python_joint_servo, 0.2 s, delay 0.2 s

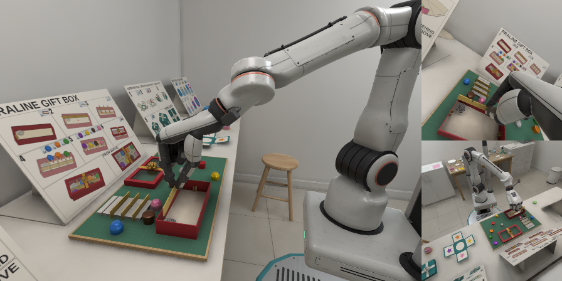R joints -37 -8 122 -48 37 49, 518 282 89, 10 5 -99, 99 11 10, 0, tips 21 59 176, 24 74 178, 9 64 89, -14 60 80, -31 60 72. Torso joints 323. Base. Camera 280 673 358, 34 -88 -33, -93 -37 3
arm.servo_j([-0.654, -0.132, 2.132, -0.832, 0.644, 0.860])
arm.gripper.move(0.000)
arm.move_thumb(0.021, 0.059, 0.176)
arm.move_index(0.024, 0.074, 0.178)
arm.move_middle(0.009, 0.064, 0.089)
arm.move_ring(-0.014, 0.060, 0.080)
arm.move_little(-0.031, 0.060, 0.072)
torso.move(0.323)
base.move(0.000, 0.000, 0.000)

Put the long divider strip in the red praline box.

arm.servo_j([-0.679, -0.209, 2.224, -0.862, 0.641, 0.904])
arm.move_thumb(0.025, 0.093, 0.160)
arm.move_index(0.030, 0.040, 0.160)
arm.move_ring(-0.015, 0.060, 0.081)
